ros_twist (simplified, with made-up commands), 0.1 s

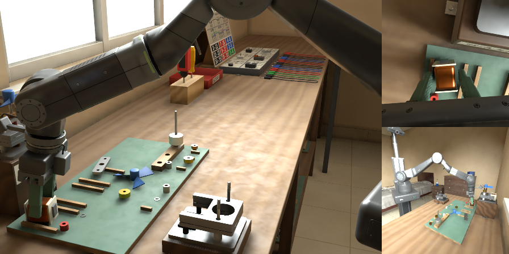R 653 459 48, 14 10 -99, 57 -82 0, 46. Base. Camera -18 809 466, 61 -72 -35, -76 -65 0

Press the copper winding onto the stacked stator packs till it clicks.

twist: {linear: {x: 0.000, y: 0.000, z: 0.000}, angular: {x: 0.00, y: 0.00, z: 0.00}}
gripper: {position: 0.046}
cmd_vel: {linear: {x: 0.000, y: 0.000}, angular: {z: 0.00}}
